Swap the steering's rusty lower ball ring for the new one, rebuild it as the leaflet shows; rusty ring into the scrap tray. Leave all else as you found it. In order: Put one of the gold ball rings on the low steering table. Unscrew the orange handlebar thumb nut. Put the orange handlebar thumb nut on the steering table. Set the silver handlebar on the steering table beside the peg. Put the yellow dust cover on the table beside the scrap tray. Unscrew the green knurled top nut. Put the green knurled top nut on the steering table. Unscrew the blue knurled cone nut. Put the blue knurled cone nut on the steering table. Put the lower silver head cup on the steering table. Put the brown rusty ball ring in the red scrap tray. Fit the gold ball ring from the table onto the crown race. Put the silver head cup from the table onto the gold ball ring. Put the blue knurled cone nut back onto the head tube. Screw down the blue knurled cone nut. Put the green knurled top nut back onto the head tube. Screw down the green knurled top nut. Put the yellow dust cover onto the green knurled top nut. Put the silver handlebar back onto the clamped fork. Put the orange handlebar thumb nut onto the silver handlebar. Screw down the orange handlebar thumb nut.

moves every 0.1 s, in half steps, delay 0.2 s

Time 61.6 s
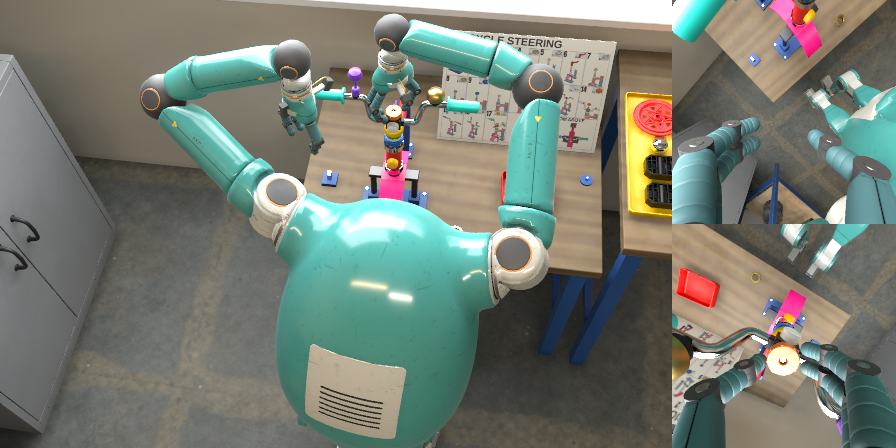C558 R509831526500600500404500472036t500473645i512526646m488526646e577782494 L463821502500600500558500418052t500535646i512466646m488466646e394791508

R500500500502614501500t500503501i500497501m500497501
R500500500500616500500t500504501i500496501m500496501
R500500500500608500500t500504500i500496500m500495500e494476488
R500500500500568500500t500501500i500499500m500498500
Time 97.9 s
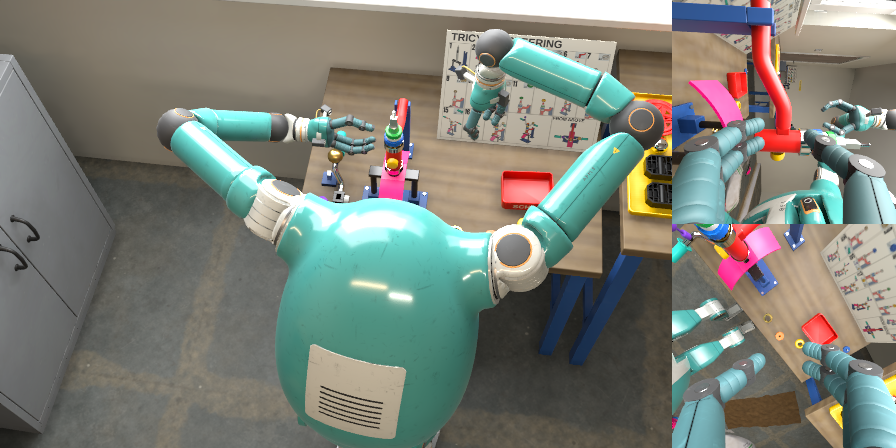C558 R555832515500600500571500571040t500471646i512528646m488528646e618785472 L496871541599500484500400500042t500530646i512471646m488471646e393824513

R398478527500550500500e412472546
R397484525502550501500e412476539
R397492525502548501500e406482537
R401502526502542501500e408488531
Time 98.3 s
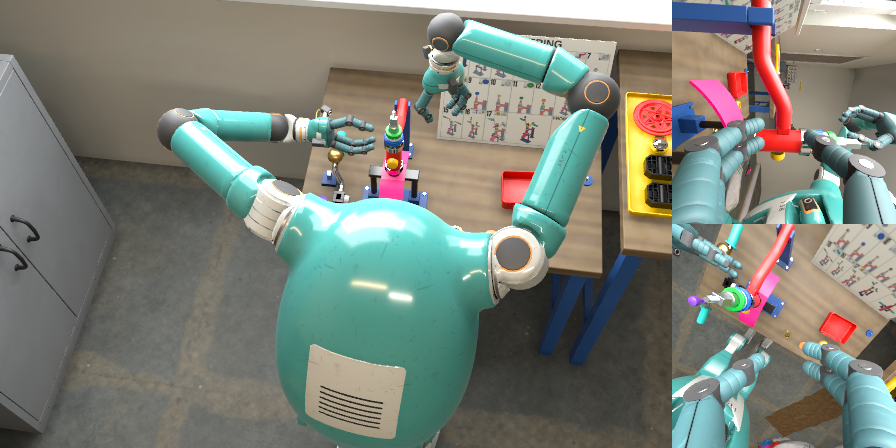C558 R532826520501600500592499538040t500471646i512528646m488528646e600777483 L496871541599500484500400500042t500530646i512471646m488471646e393824513

R416506522502534501500e421494523
R438506515500526503500e442496513
R468502507500514503500e471498507
hold
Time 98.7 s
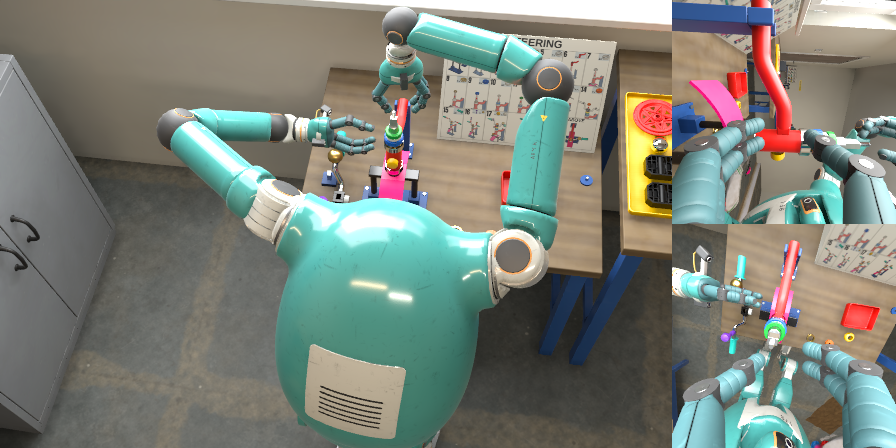C558 R512826525501600500600499509040t500471646i512528646m488528646e580775490 L496871541599500484500400500042t500530646i512471646m488471646e393824513

R502500501
hold
hold
hold
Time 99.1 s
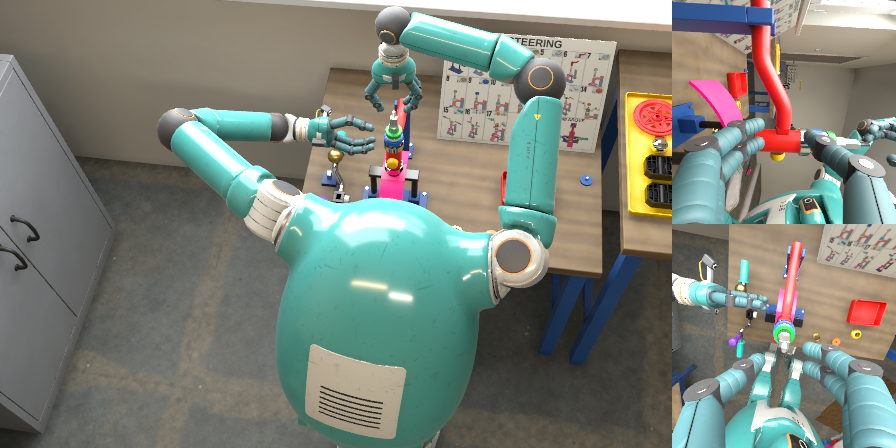C558 R510826526500600500600500505040t500471646i512528646m488528646e576774491 L496871541599500484500400500042t500530646i512471646m488471646e393824513

R500500500
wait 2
R500520500
R499542502
R500556503
R500562503
R500562500
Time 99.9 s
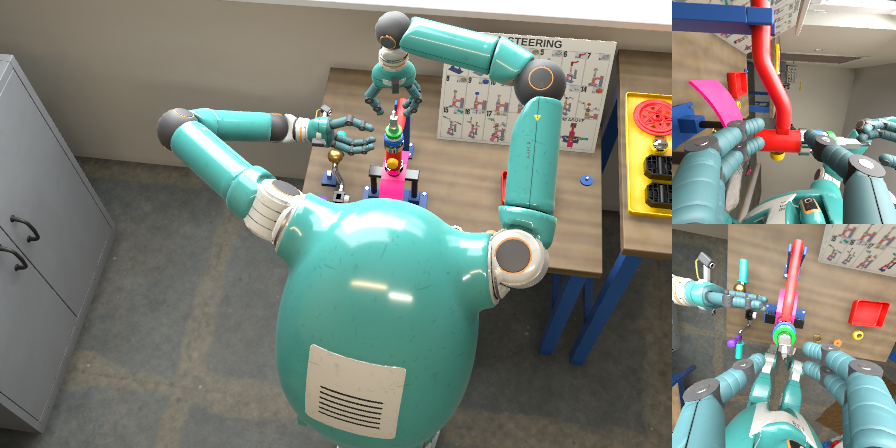C558 R510831526500600500600500505040t500471646i512528646m488528646e577777492 L496871541599500484500400500042t500530646i512471646m488471646e393824513

R500556500
R500544500
R500530500t500505499i500496500m500496500
R497516500t500506499
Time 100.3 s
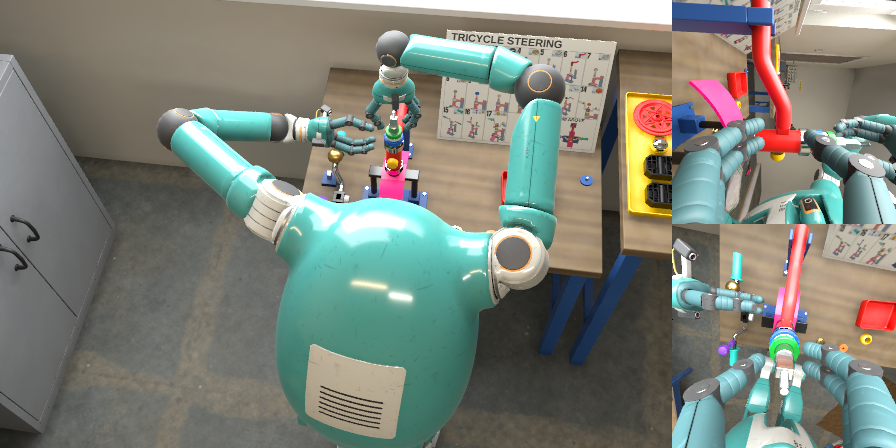C558 R510844526500600500600500505040t500471646i512528646m488528646e578783494 L496871541599500484500400500042t500530646i512471646m488471646e393824513

R500506500500502500500t500505500i500496500m500496500e497492498
Rt500504500i500496500m500496500e497492498
R500498500501498498500t500499500i500496500m500496500
Rt500504499i500498500m500498500
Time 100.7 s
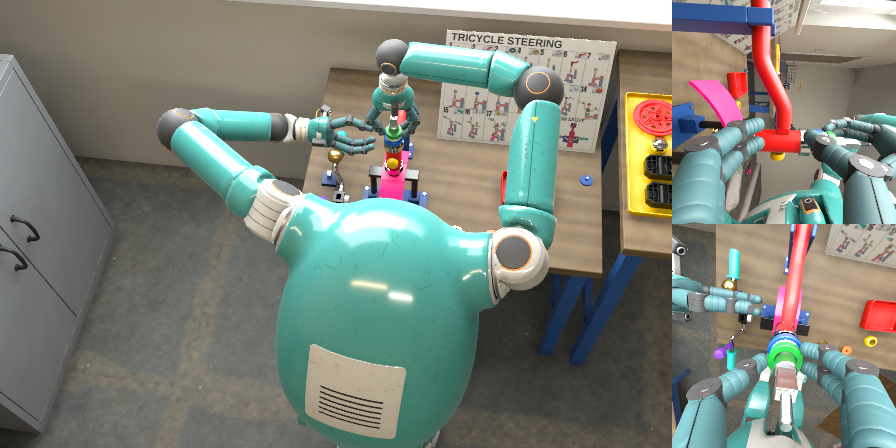C558 R509848526500600500600500505032t500475645i512525646m488524646e578784495 L496871541599500484500400500042t500530646i512471646m488471646e393824513

Rt500513496i500492498m500493498
R500500500t500521492i500486495m500487495
Rt500521492i500484495m500485495
Rt500521492i500483494m500484495
Rm500485495
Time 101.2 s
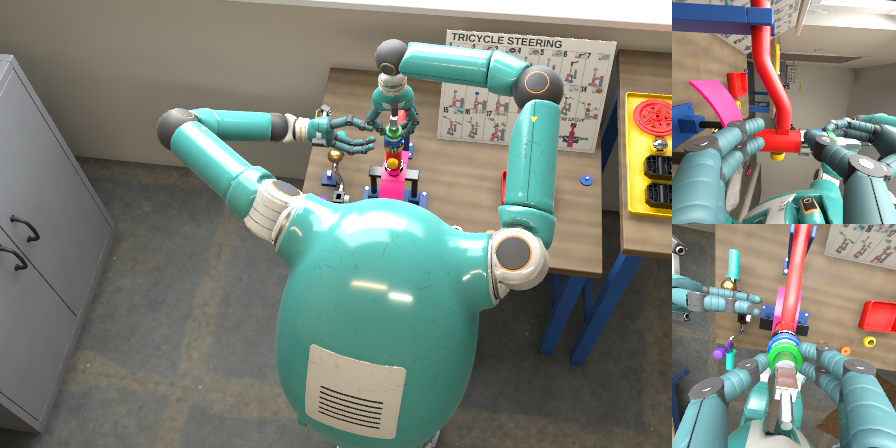C558 R509848526500600500600500506028t500477645i512523646m488522646e577784495 L496871541599500484500400500042t500530646i512471646m488471646e393824513

R502498501500492500500
R502498501500450500500
R502498501500406500500
R502498501500386500500
R502498501500382500500e504516505
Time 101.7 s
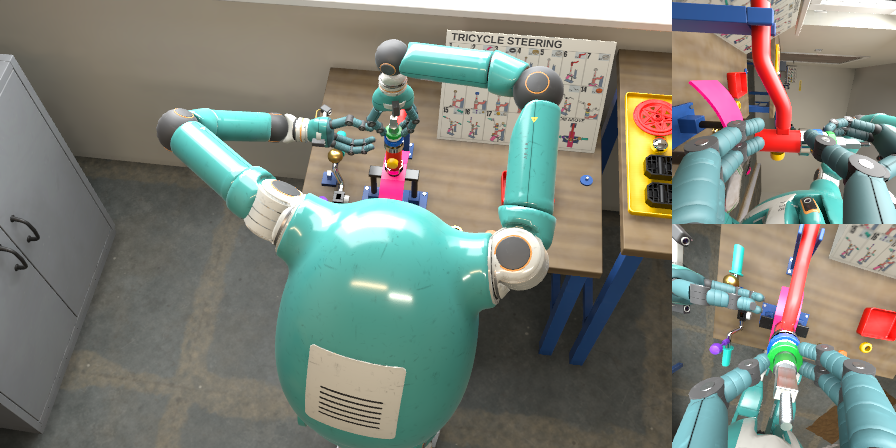C558 R509848526500600500598500522028t500477645i512522646m488521646e578785495 L496871541599500484500400500042t500530646i512471646m488471646e393824513

R500498503500382500500
R499498502501382498500
R499498502500382500500
R499498502500380500500e500512503
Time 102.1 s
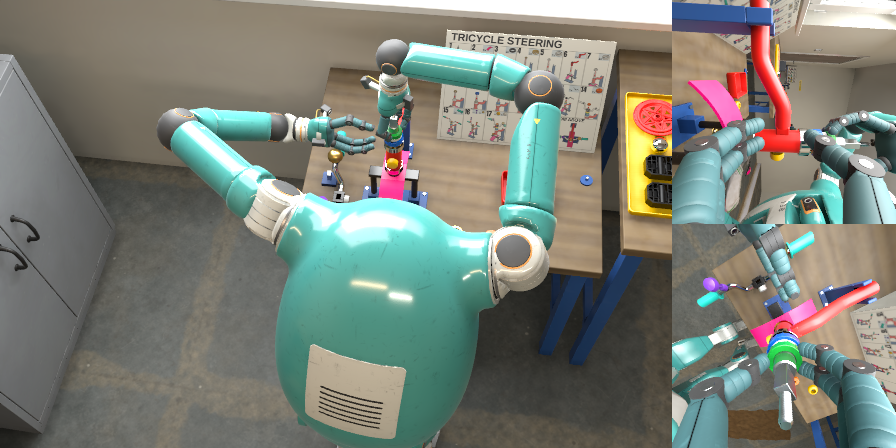C558 R510848526500600500546500589028t500477645i512522646m488521646e579790497 L496871541599500484500400500042t500530646i512471646m488471646e393823513

R499498502500380500500
R499498502500382500500
R499498502500382500500
R499500502500380500500e498510503
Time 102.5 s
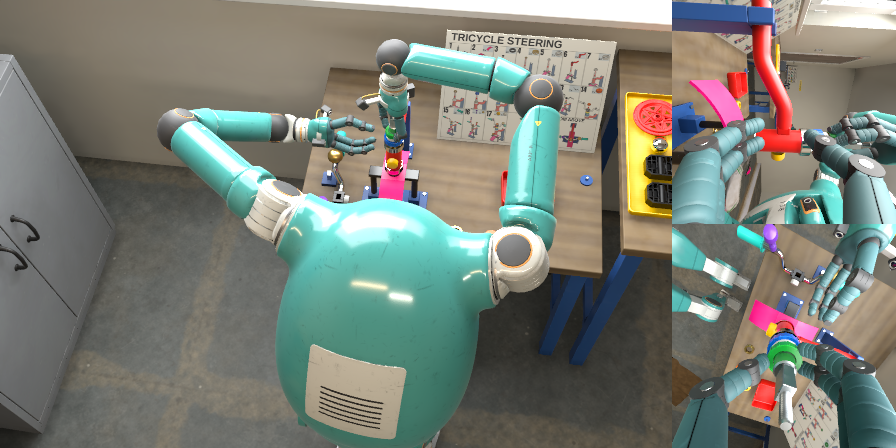C558 R510848526500600500459500591028t500477645i512522646m488521646e579794498 L496871540599500484500400500042t500530646i512471646m488471646e393824513

R497498500501380498500
R497498500500382500500
R497500500500382500500
R497500500500382500500e499508502
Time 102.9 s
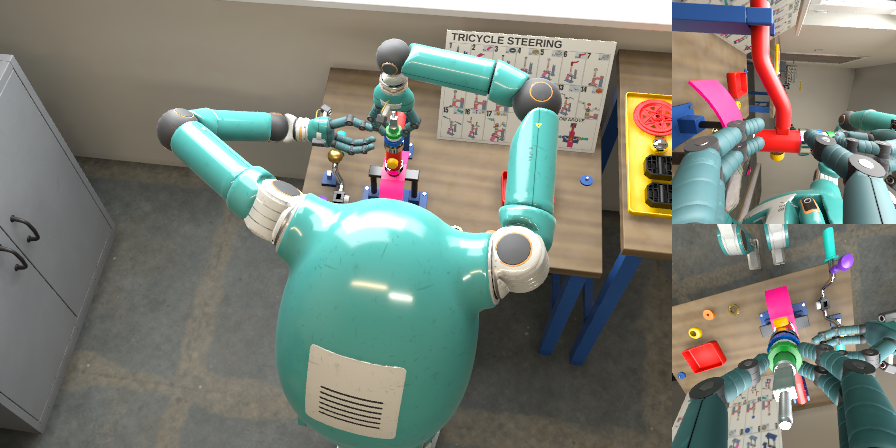C558 R510848526500600500403500525028t500477645i512522646m488521646e579797498 L496871541599500484500400500042t500530646i512471646m488471646e393824513

R497498500500382500500
R497498500500382500500
R498500499500380500500
R498500499500380500500e499508502
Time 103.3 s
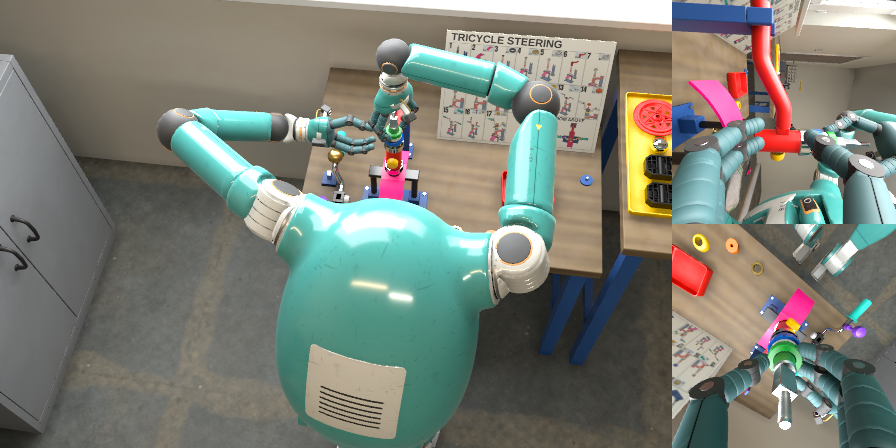C558 R510848526500600500420500440027t500477645i512522646m488521646e579800499 L496871541599500484500400500042t500530646i512471646m488471646e393824513

R498498499500382500500
R498498499500382500500t500516494i500488496m500489497
R498500499501382498500t500506498i500496499m500496499e496508502
R498500499501390498500t500499500i500501500m500501500
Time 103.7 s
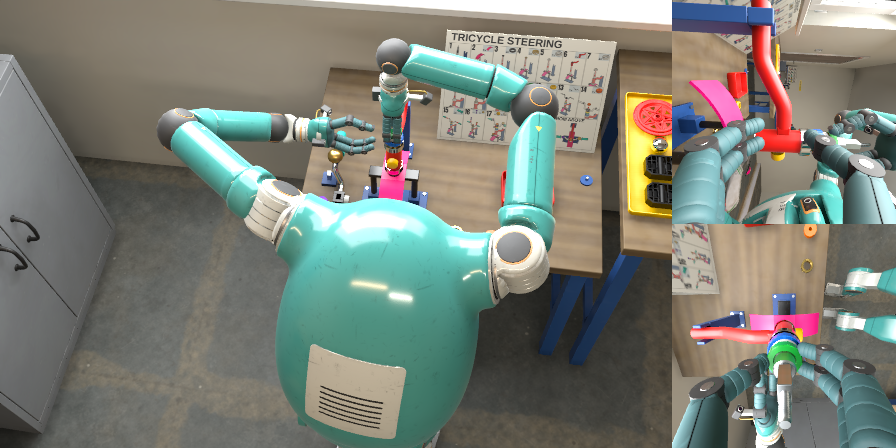C558 R510848527500600500498500400027t500477645i512522646m488521646e579802499 L496871541599500484500400500042t500530646i512471646m488471646e393824513

R500500500500430500500t500498500i500502500m500502500
R500500500500484500500t500497500i500503500m500503500
R502500501500546500500e501490498
R500500500500594500500t500499500
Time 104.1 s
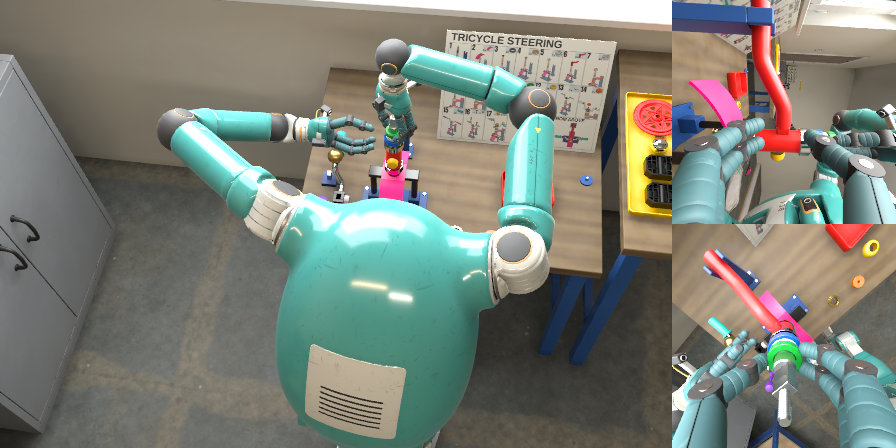C558 R509848526500600500566500425031t500475645i512524646m488522646e578804500 L496871541599500484500400500042t500530646i512471646m488471646e393824513

R500500500500614500500t500499500m500502500
R500500500500618500500e501492498
R500500500500618500500
R500500500500618500500m500501500e505488496
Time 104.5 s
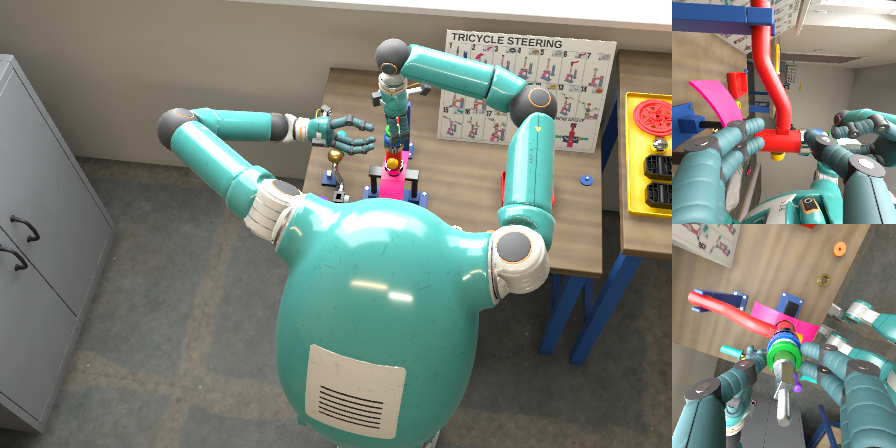C558 R509848526500600500514500401036t500473645i512526646m488525646e578803499 L496871541599500484500400500042t500530646i512471646m488471646e393824513

R500500500499618502500i500501500
R500498500502618501500
R500500500500618500500e502486497
R500500500500618500500
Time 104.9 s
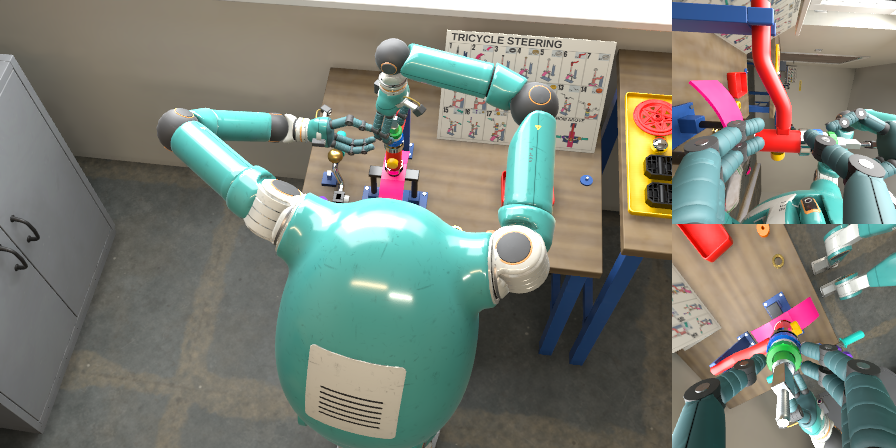C558 R509848526500600500431500427037t500472645i512526646m488526646e579800499 L496871541599500484500400500042t500530646i512471646m488471646e393824513

R500500500500620500500
R500500500500618500500e502486497
R500500500502618501500
R500500500502618501500
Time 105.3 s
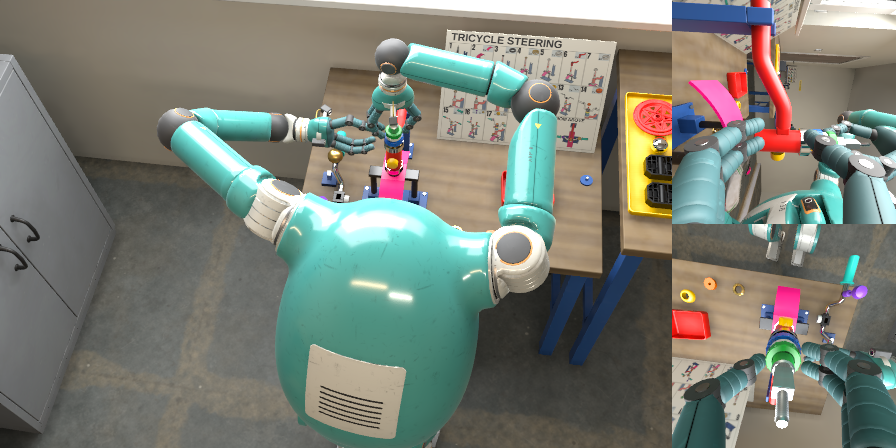C558 R509848526501600500400501509038t500472645i512527646m488526646e579798499 L496871541599500484500400500042t500530646i512471646m488471646e393823513

R500498500499618502500e502480494
R500500500499618502500
R500500500500618500500
R500500500500618500500
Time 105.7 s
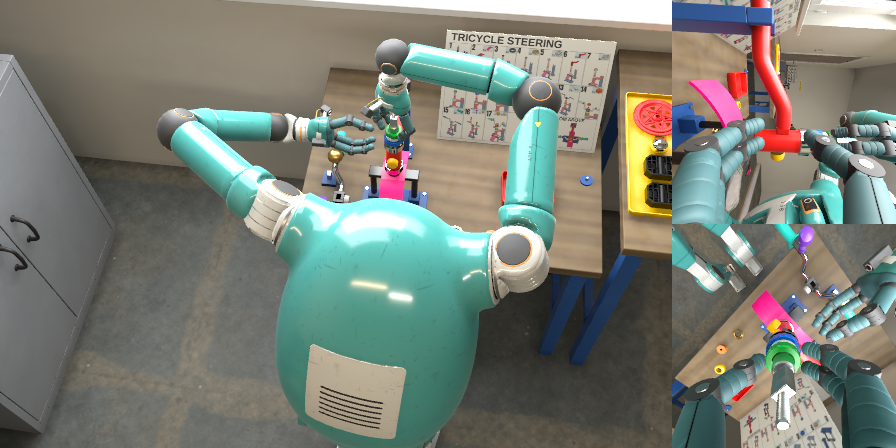C558 R509848526500600500445500583038t500472645i512527646m488526646e579794498 L496871541599500484500400500042t500530646i512471646m488471646e393823513

R500500500500618500500e499480494
R500500500500618500500
R500498500502618501500
R500500500502618501500t500504500i500496500m500496500e501476491
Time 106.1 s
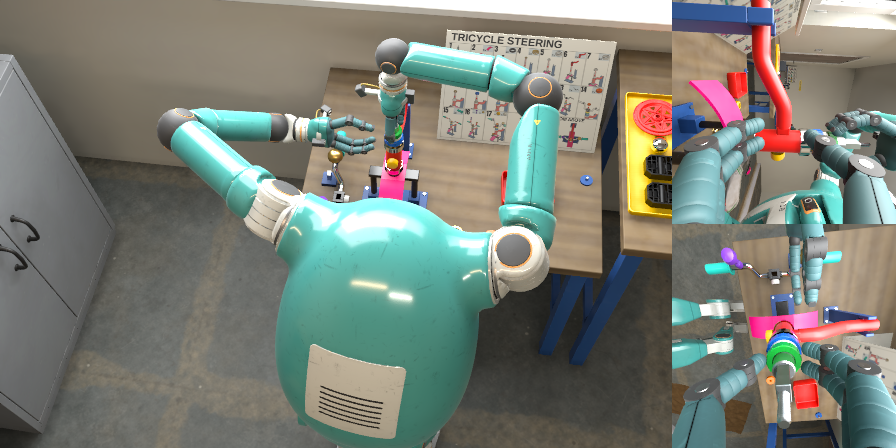C558 R509848526500600500531500595038t500472645i512527646m488526646e578791497 L496871541599500484500400500042t500530646i512471646m488471646e393824513

R500500500500618500500
R500500500500610500500t500504500i500496500m500496500
R500500500500568500500t500499500i500496500m500496500
R500500500500516500500t500506498i500496499m500495499
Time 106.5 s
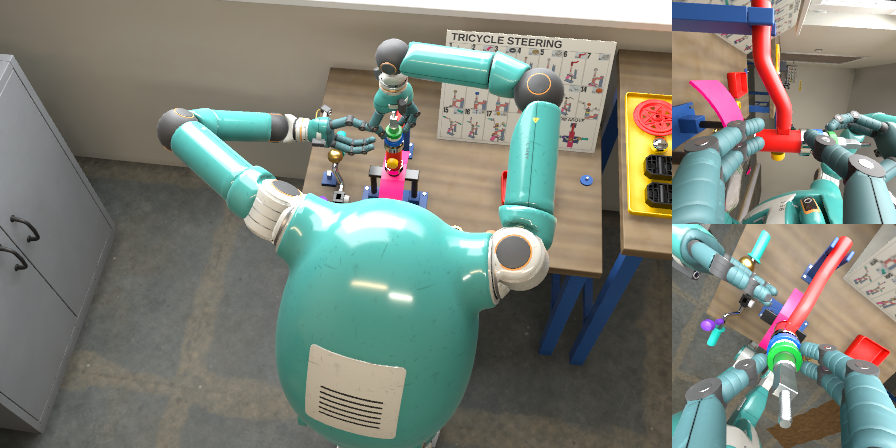C558 R509848526500600500594500535033t500474645i512525646m488524646e578786495 L496871541599500484500400500042t500530646i512471646m488471646e393824513

R500500500500454500500t500515495i500490497m500488496
R500500500500404500500t500522492i500486495m500484495e501514506
R500500500500386500500t500520492
R500500500500384500500t500521492i500486495m500483494
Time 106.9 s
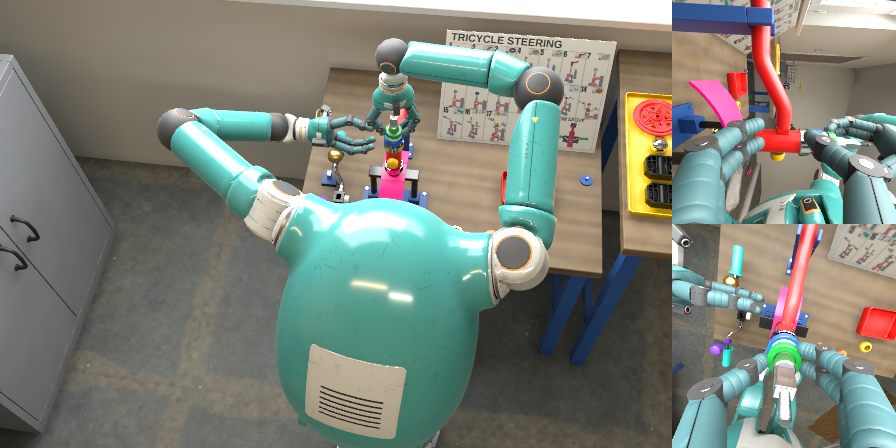C558 R510848526500600500598500521029t500476645i512521646m488523646e578786495 L496871541599500484500400500042t500530646i512471646m488471646e393824513

R500500500500382500500t500520492e504518505
R502500501500382500500t500514495i500490497m500487496
R502500501500380500500t500514496i500491498m500488497
R502500501500382500500t500516495i500489497m500486496
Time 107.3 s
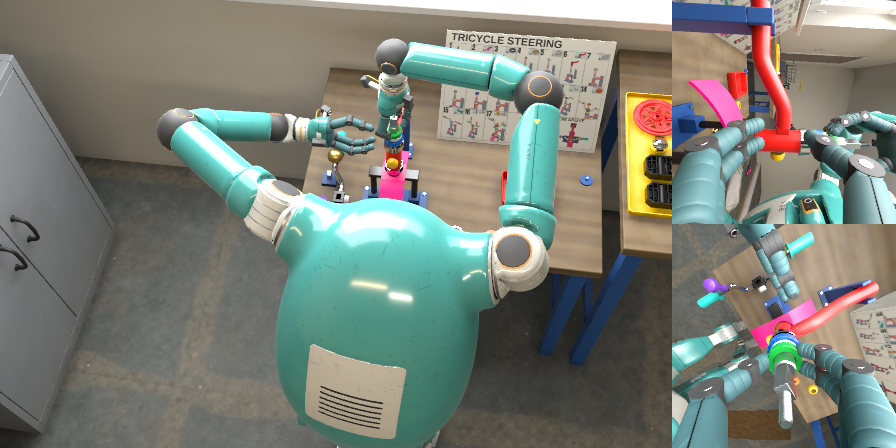C558 R509848526500600500546500589027t500477645i512520646m488522646e579790497 L496871541599500484500400500042t500530646i512471646m488471646e393824513

R500500500501382498500t500519493i500488496m500485495e498510503
R499500502501382498500t500521492i500486496m500483495
R499500502498382499500
R500500503498382499500
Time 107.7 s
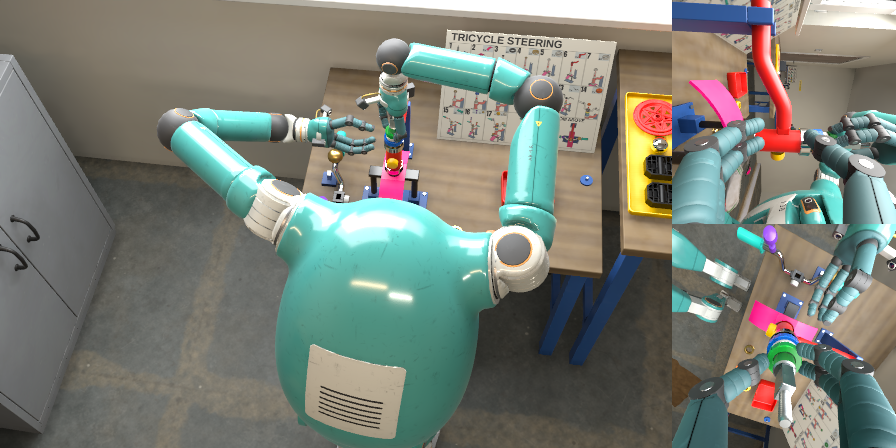C558 R510848526500600500459500591028t500477645i512520646m488522646e579794498 L496871541599500484500400500042t500530646i512471646m488471646e393824513

R499500502500382500500i500487495m500484494e502508501
R499500502500382500500
R499500502500382500500
R499500502500380500500
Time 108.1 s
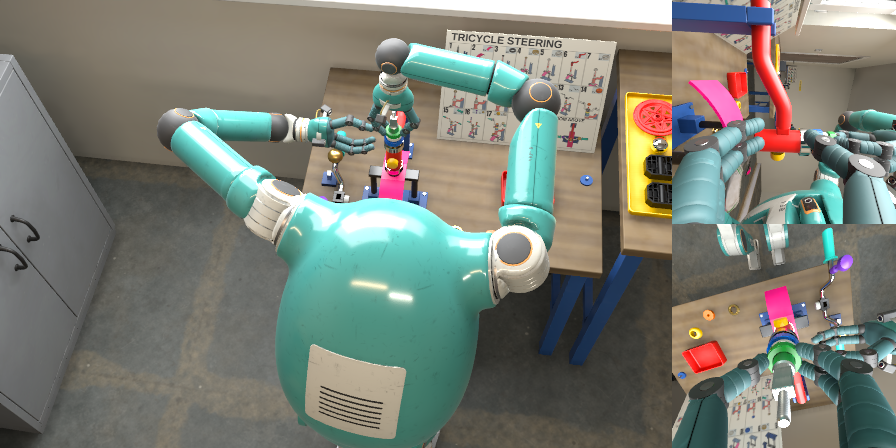C558 R510848526500600500403500525027t500476645i512520646m488522646e579797498 L496871541599500484500400500042t500530646i512471646m488471646e393824513

R499500502500380500500e499508502
R499500502500382500500
R497500500500382500500
R497500500500382500500
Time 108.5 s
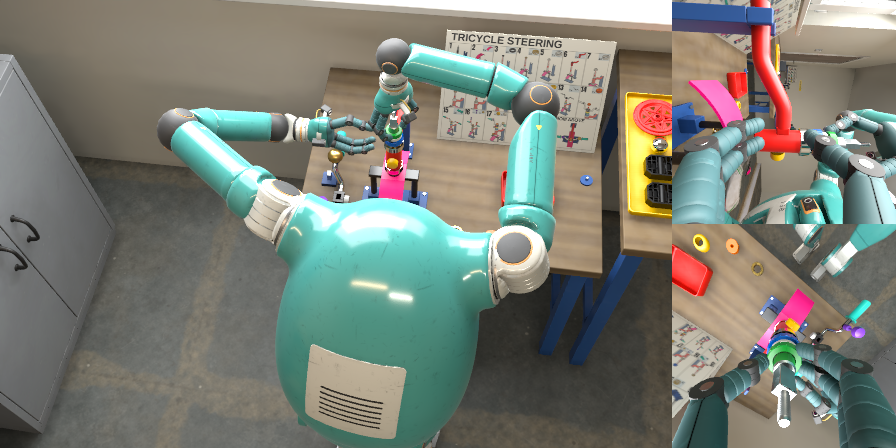C558 R510848526500600500420500439027t500477645i512520646m488522646e579800499 L496871541599500484500400500042t500530646i512471646m488471646e393824513

R497500500500382500500e496506502
R497500500500382500500t500516494i500490497m500487496
R497500500500382500500t500505498i500496499m500496499
R498500499500390500500t500499500i500501500m500501500
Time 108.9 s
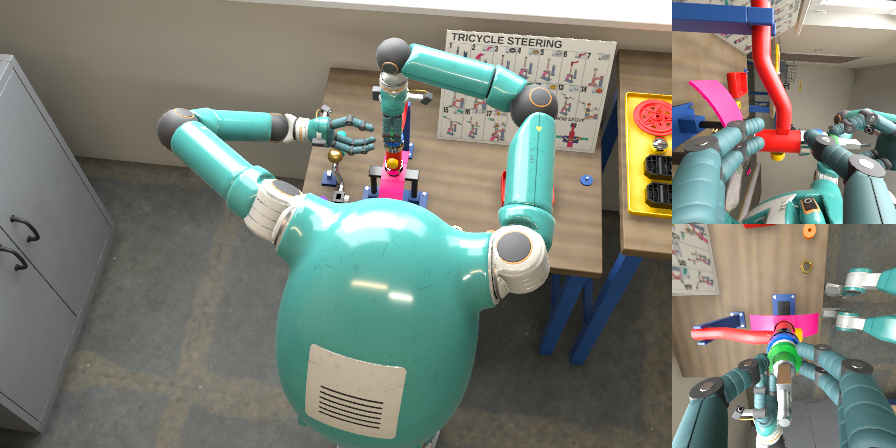C558 R510848526500600500497500400027t500477645i512520646m488522646e579802499 L496871541599500484500400500042t500530646i512471646m488471646e393824513

R498500499500430500500t500498500i500502500m500502500
Rt500497500i500503500m500503500
R498500499500496500500
hold
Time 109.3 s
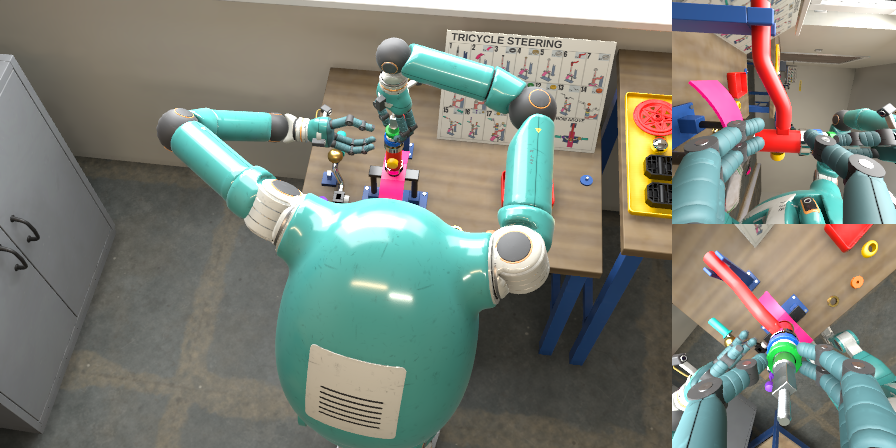C558 R510848526500600500566500425031t500475645i512522646m488524647e578804500 L496871541599500484500400500042t500530646i512471646m488471646e393824513

R500500500500508500500e501490498
R500500500500550500500i500502500
R502500501500596500500
R500502500500614500500i500501500
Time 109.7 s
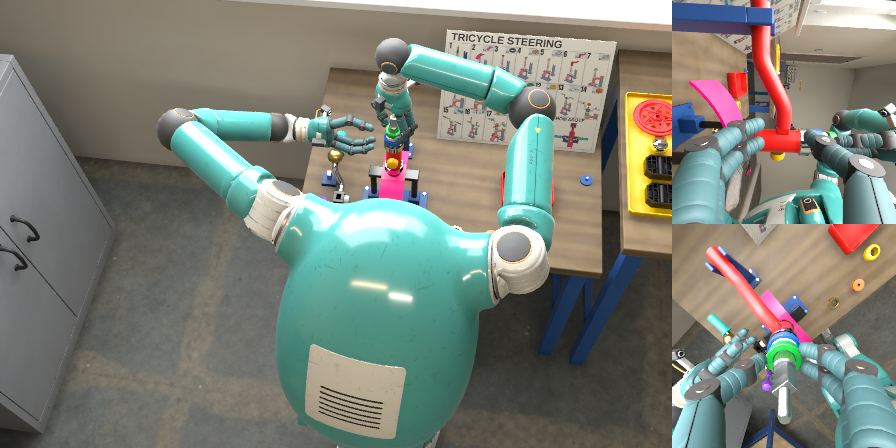C558 R509848526500600500565500424035t500473645i512524646m488526647e578804500 L496871541599500484500400500042t500530646i512471646m488471646e393824513

R500500500500618500500i500501500m500501500e501488498
R500498500500618500500
R500498500502618501500
R500500500500618500500e498488499
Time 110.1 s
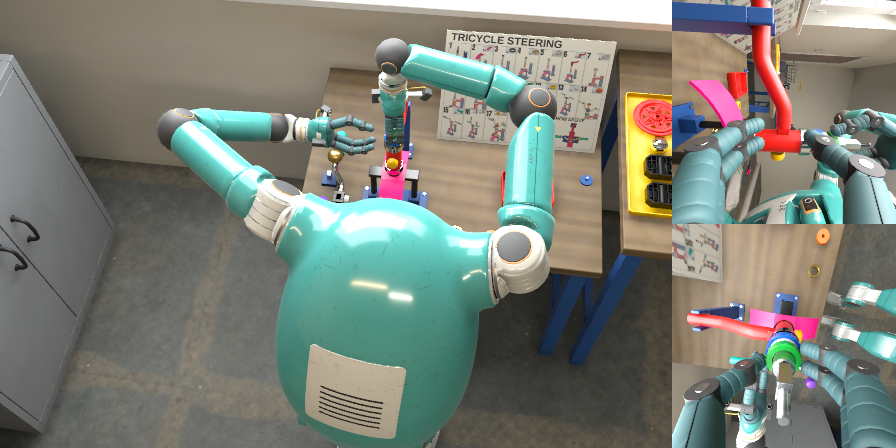C558 R509848526500600500491500400037t500472645i512526646m488526647e578802499 L496871541599500484500400500042t500530646i512471646m488471646e393824513

R500500500500618500500i500501500
R500500500500618500500
R500500500500618500500e502488497
R500500500502618501500
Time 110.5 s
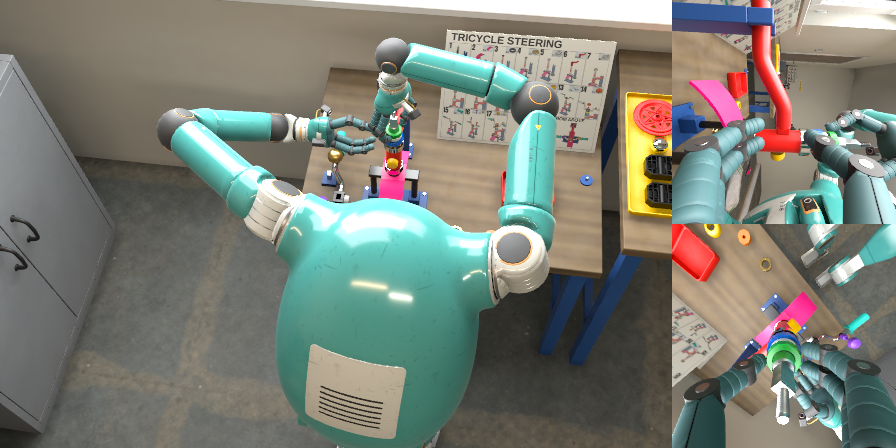C558 R509848526500600500417500445037t500472645i512526646m488527647e579800499 L496871541599500484500400500042t500530646i512471646m488471646e393824513

R500500500502618501500e502484497
R500502500499618502500
R500498500499618502500
R500500500500618500500e502482494
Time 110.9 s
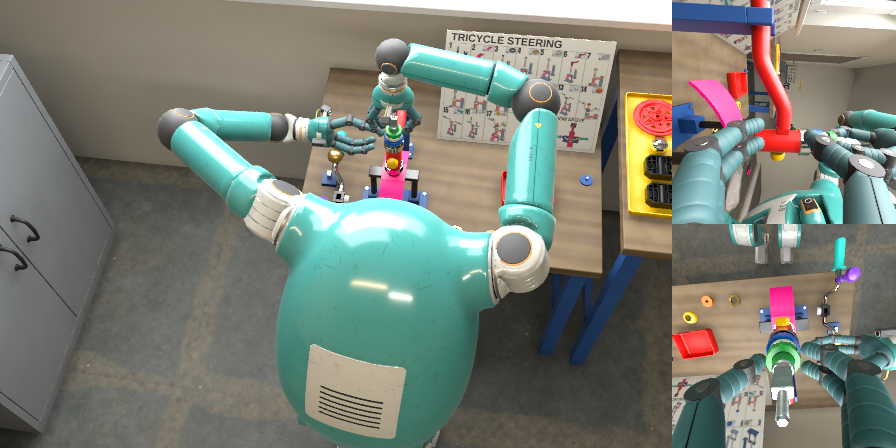C558 R509848526500600501405500530038t500472645i512527646m488527647e579797498 L496871541599500484500400500042t500530646i512471646m488471646e393824513

R500500500500618500500
R500500500500618500500
R500500500502618501500e499478494
R500500500500618500500
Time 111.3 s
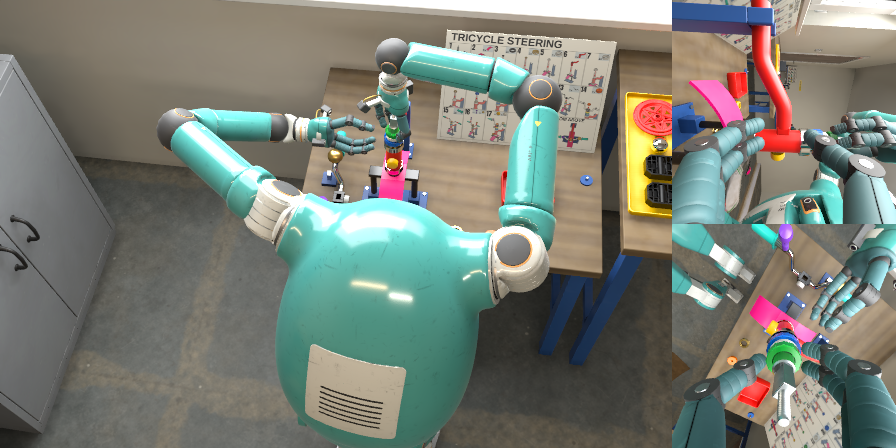C558 R510848526500600500465500593038t500472645i512527646m488527647e579794498 L496871541599500484500400500042t500530646i512471646m488471646e393824513

R500498500500618500500
R500500500500618500500
R500500500502618501500t500503500i500497500m500496500e500478493
R500500500502620501500t500504500i500496500m500495500
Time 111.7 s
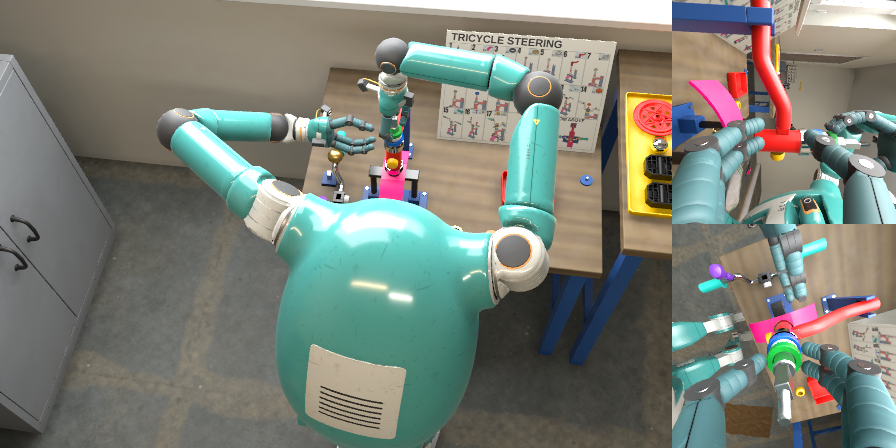C558 R509848526500600500551500586038t500472645i512527646m488527647e578790497 L496871541599500484500400500042t500530646i512471646m488471646e393824513

R500500500499610502500t500504500i500496500m500495500
R502500501500568500500t500499500i500496500m500496500
R502500501500516500500t500503499i500498500e498488496
R500500500500454500500t500512496i500493498m500492497
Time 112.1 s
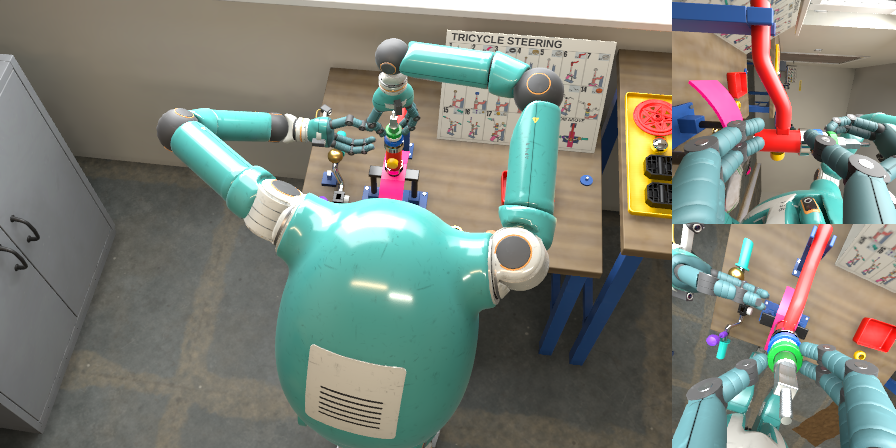C558 R509848526500600500599500516032t500475645i512524646m488523647e578786495 L496871541599500484500400500042t500530646i512471646m488471646e393824513

R500500500500406500500t500514496i500493498
R500500500500386500500t500515496i500492498m500491497
R500498500500382500500t500515495i500491497m500490497
R502500501500382500500t500515495m500489497e502514504
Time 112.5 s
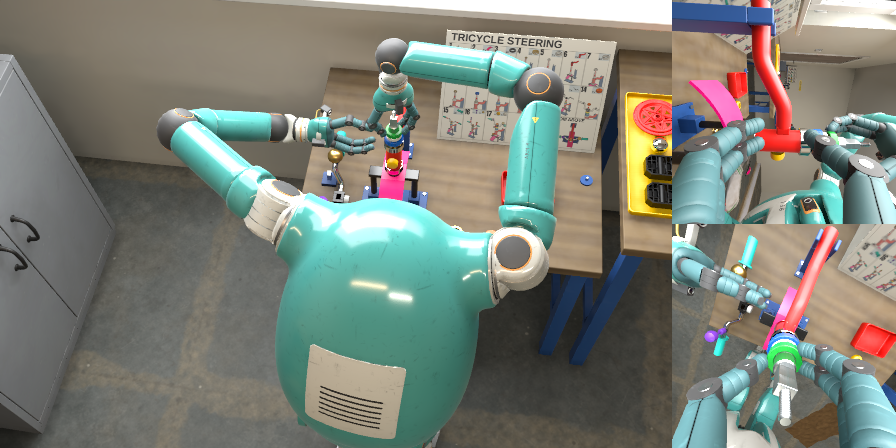C558 R509848526500600500591500541029t500475645i512521646m488522646e578787496 L496871541599500484500400500042t500530646i512471646m488471646e393824513

R502500501501382498500t500514495
R502498501501382498500t500515494i500491497
R500500503500380500500t500517494i500489497m500487496
R500500503500382500500t500519493i500488496m500485495e499514504
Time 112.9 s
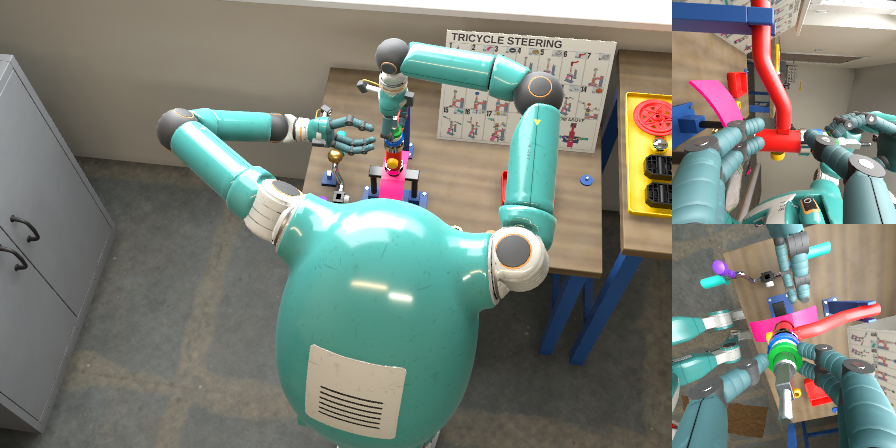C558 R509848526500600500525500597028t500476645i512521646m488522646e579791497 L496871541599500484500400500042t500530646i512471646m488471646e393824513

R500498503500382500500t500521492i500487496
R499500502500382500500
R499500502500382500500i500488496
R499500502500382500500e495508504
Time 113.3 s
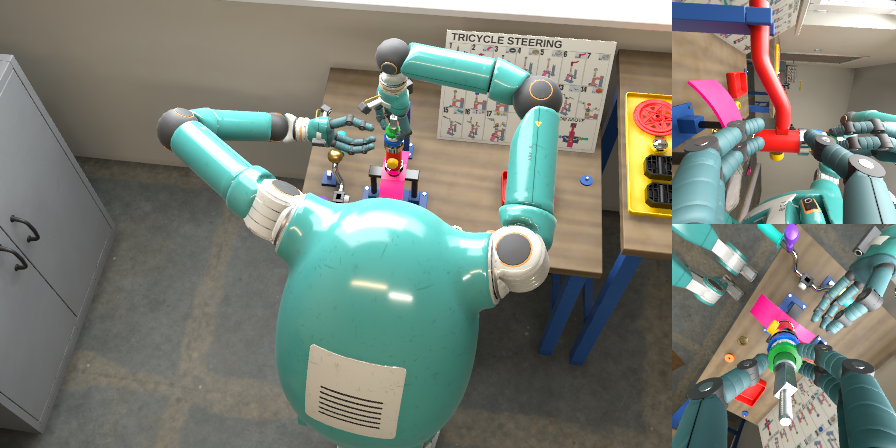C558 R510848526500600500440500580028t500476645i512520646m488521646e579795498 L496871541599500484500400500042t500530646i512471646m488471646e393823513

R499498502500382500500
R499498502500382500500
R498500503500380500500
R496500502500380500500e496508502
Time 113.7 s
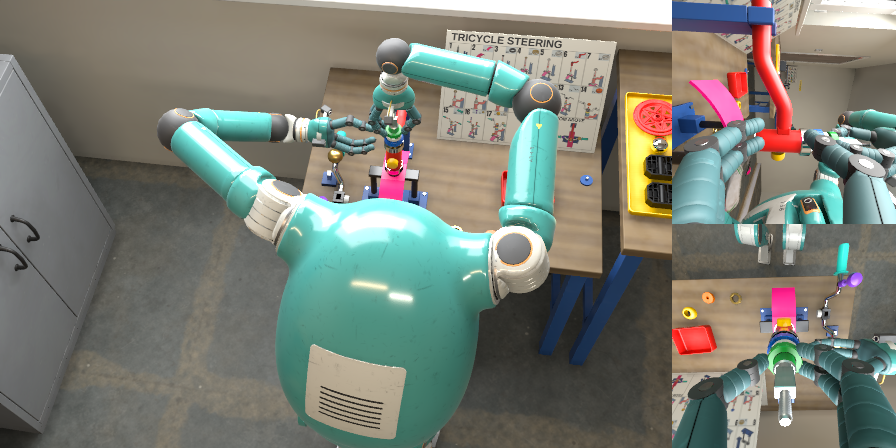C558 R510848526500600500400500503028t500476645i512520646m488521646e579798498 L496871540599500484500400500042t500530646i512471646m488471646e393824513

R497500500500382500500
R497500500500382500500
R497500500500382500500e496508502
R496500499500382500500
